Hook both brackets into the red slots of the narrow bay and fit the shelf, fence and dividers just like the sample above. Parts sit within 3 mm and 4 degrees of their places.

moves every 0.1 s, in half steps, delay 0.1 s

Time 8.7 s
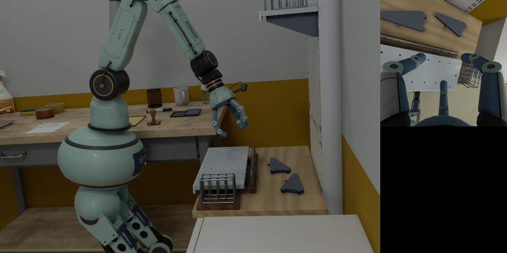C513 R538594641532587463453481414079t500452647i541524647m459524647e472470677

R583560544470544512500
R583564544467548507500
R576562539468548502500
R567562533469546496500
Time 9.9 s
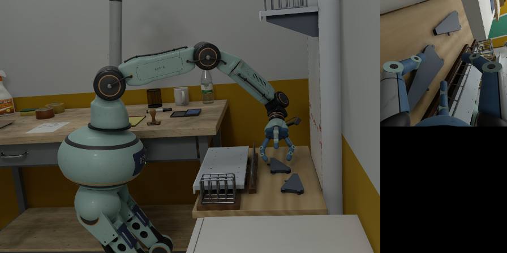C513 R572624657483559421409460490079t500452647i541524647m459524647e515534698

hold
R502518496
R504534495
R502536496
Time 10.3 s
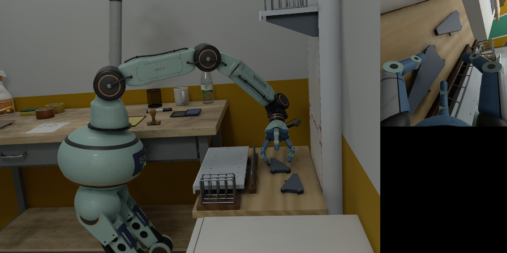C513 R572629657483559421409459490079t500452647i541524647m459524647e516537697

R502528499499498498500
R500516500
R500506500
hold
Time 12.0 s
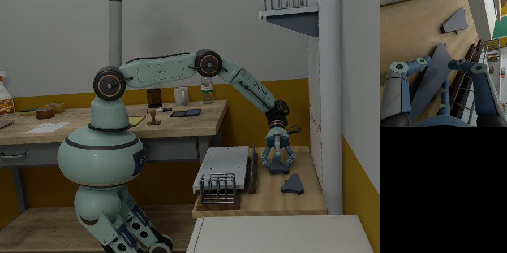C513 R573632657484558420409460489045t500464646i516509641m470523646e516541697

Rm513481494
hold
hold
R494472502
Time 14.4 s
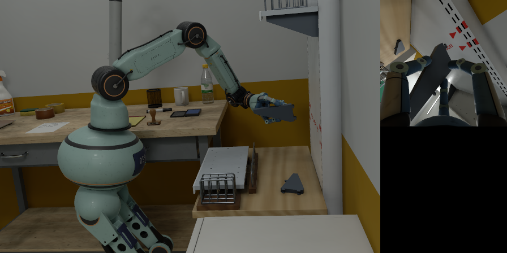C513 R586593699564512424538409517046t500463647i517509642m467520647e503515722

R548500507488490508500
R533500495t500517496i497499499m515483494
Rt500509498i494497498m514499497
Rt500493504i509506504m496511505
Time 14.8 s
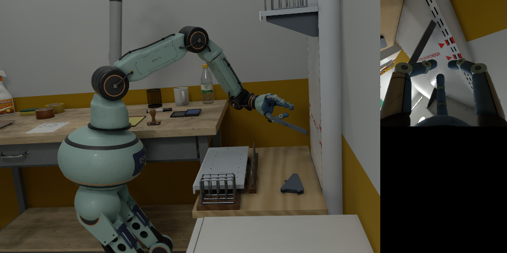C513 R594593701568509427542413528019t500481642i514508641m483503641e505518721

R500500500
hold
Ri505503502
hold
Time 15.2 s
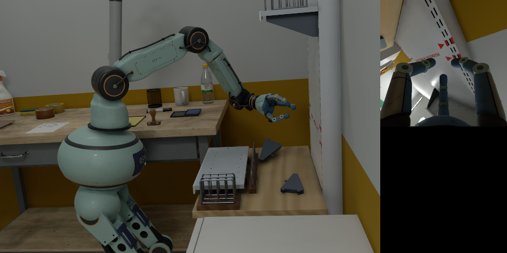C513 R594593701568509427541413528040t500472647i524514646m476514646e505518721

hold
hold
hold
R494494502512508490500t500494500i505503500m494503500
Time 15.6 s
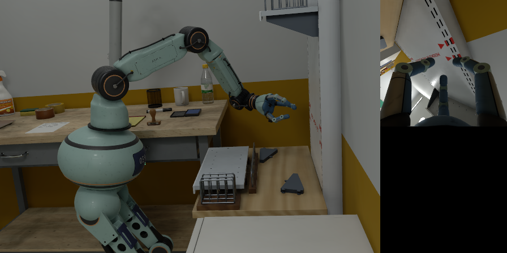C513 R594593701568509427541413528041t500471647i525515646m475514646e505518721

R488486500527518480500t500482500i515509500m484509500
R481484500538528470500
R477488501547536462500i511506500
R477498501550540460500
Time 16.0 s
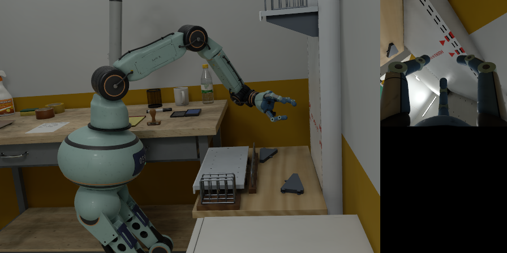C513 R589590701556517419524403496073t500455647i538522647m461522646e503516723

R477506501550542460500
R477514501546544461500
R477520501544546462500
R477526498543550463500
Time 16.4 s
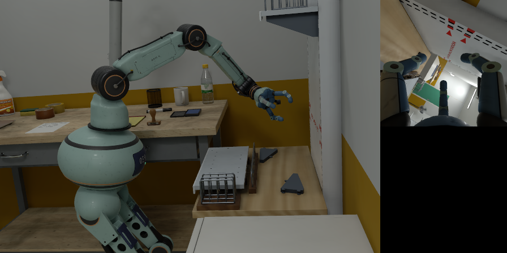C513 R584593701538531413491408463077t500454647i540523647m460523646e503517723

R477526498541550464500
R477532498536552464500
R477534498535554465500
R478540500533556469500
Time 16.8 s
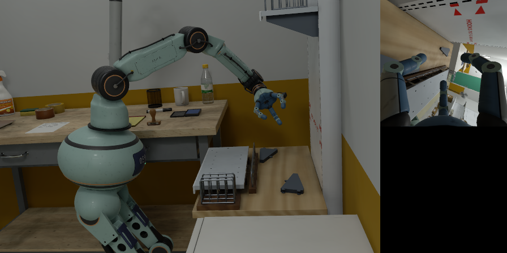C513 R578601701513552415446433450077t500454647i540523647m460523646e505520721

R479544497531558470500
R479550497526558474500
R479552497522556476500
R481558496520554480500
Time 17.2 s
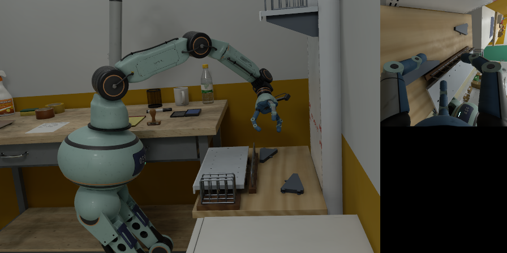C513 R573610701494566425418454466077t500454647i540523647m460523646e509526718

R482562498518554484500
R486552497514542489500
R492536498509528492500
R494518499504514495500
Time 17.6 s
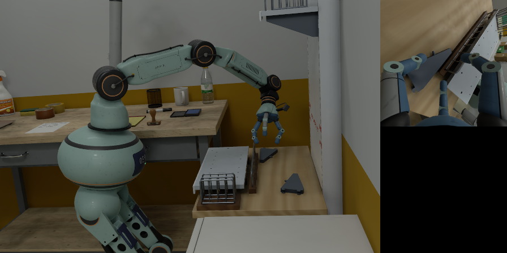C513 R569623700478576438406467493077t500454647i540523647m460523646e512533714

hold
R500500500
hold
R500504500
R499522498
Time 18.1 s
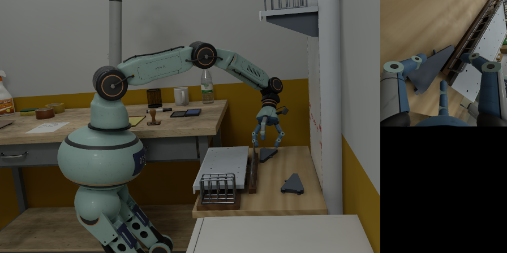C513 R569624700477577440405468496077t500454647i540523647m460523646e512534714

R498538497499498498500
R499540496
R499532498
R500516500
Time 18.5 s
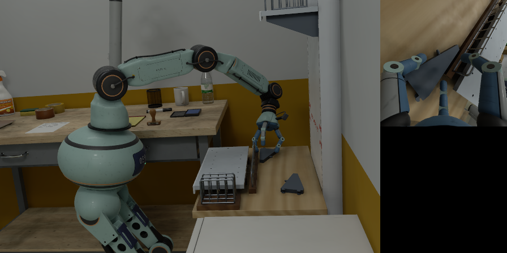C513 R568632700477576439405469496076t500454647i540523647m460523646e513539714

hold
Rt500511500i490494500m510494500
Rt500512500
Ri490494500m510494500
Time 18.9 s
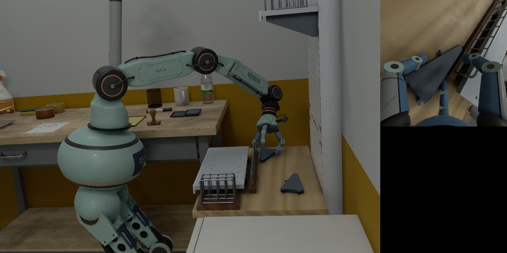C513 R569633700478577440405469496063t500462647i534520647m465521646e513539714

R500502500t500502499i496498499m504497499
Rt500507498i492496497m510492497
Rt500511497i487493495m516488495
Rt500511497i489494496m515489495
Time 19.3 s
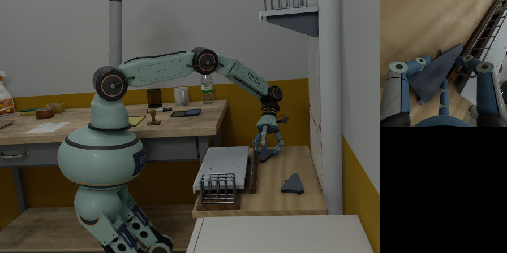C513 R569633700478577440405469496055t500463646i527516645m467521646e513540714

R500502500t500515496i490494496m517486494
Rt500516496i494496498m515485494
Rt500515496m513483494
Ri499499500
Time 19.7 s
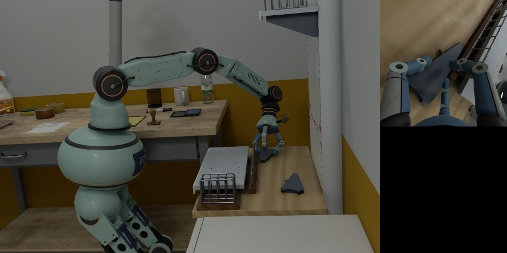C513 R569633700478577440405469496044t500465646i515509641m471523646e513540714

hold
Rm512481495
hold
hold
R508490495
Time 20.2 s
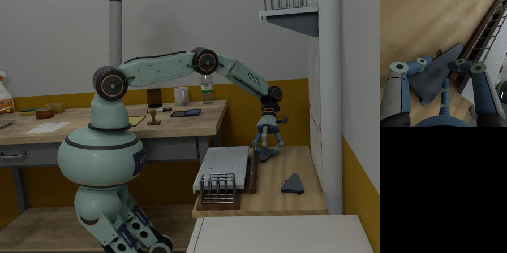C513 R569633700478577440405469496044t500465646i515509641m470522646e513540714

R520482487501496502500m513480494
R530484473500492500500
R535492463500488500500
R540498459500486500500
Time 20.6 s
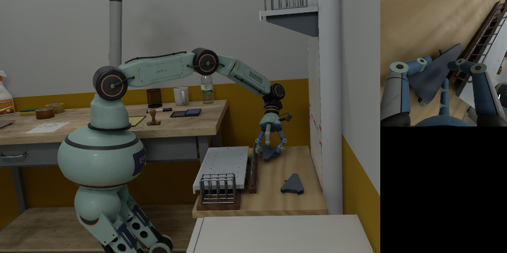C513 R575630694481577439406469491044t500464646i515509641m469521647e514541711

R540502459500486500500
R531510468500490500500
R519516481499494498500t500511498m513489496
R508512490499496498500t500504499m504495499
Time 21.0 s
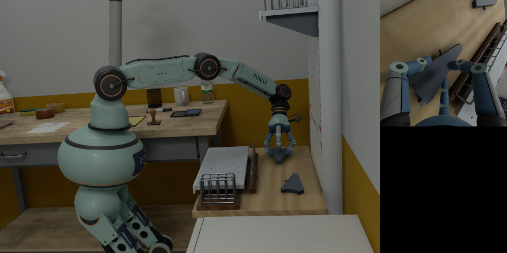C513 R581632688485577438407468484045t500464646i515509641m469521647e515547708

Rt500499500i501501500m499500500
Rt500496500i503502500m496500500
Rt500495500i505503501m496501500
Rt500489500i518510504m491503500
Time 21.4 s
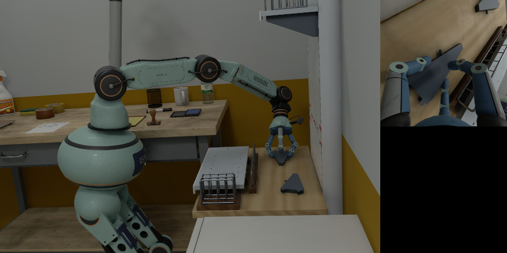C513 R582633687486576437407469483049t500462646i517510641m466523647e515547708

Rt500488500i519511505m491502500
Rt500487500i516510504m493501500
Rt500489500i509506502m494499500
Ri505503501
